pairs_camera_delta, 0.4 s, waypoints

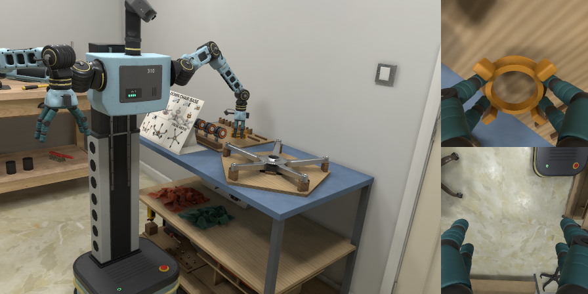R -464 -40 1107, -7 95 31, 72 -16 68, 112, tips 19 -66 131, 19 66 131, -19 66 131, -19 -66 131. L 103 -76 2109, -7 95 31, 11 -30 95, 61, tips 19 39 131, 19 -39 131, -19 -40 131, -19 41 131. Base. Camera 1398, 7 -95 -31

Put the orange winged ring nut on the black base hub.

R: position x=+0 y=+0 z=+0 ring ring_x=+0 ring_y=+0 ring_z=+0 | L: position x=+2 y=-20 z=-6 rotation rx=-0.2 ry=+0.0 rz=+0.1 grip=-15 thumb thumb_x=+0 thumb_y=-21 thumb_z=-3 index index_x=+0 index_y=+31 index_z=-7 middle middle_x=+0 middle_y=+33 middle_z=-7 ring ring_x=+0 ring_y=-33 ring_z=-7 | base forward=+0 left=+0 turn_left=+0.0
